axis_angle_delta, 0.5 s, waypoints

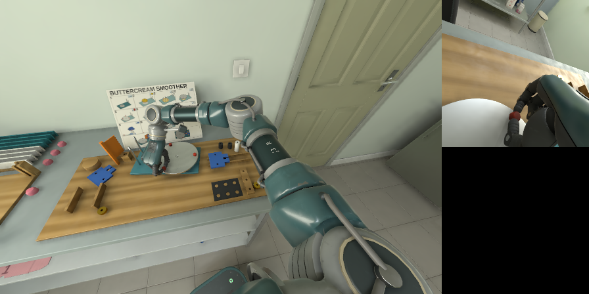R 549 -5 45, 0 -4 -100, -68 73 -3, 3, tips 18 33 107, 18 58 108, 7 45 62, -10 43 56, -22 41 51. Base. Head -29 46. Camera 126 -42 548, 61 -33 -72, -48 -88 0

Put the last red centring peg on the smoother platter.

position: -0.3 -0.1 -0.2; rotation: 0.41 0.35 0.84 0.1; gripper: 0.0; thumb: 0.1 0.7 -0.4; index: 0.2 -0.9 -0.5; middle: 0.0 0.0 0.0; ring: 0.0 0.0 0.0; little: 0.0 0.0 0.0
base: 0.0 0.0 0.0
head: 0.1 0.0
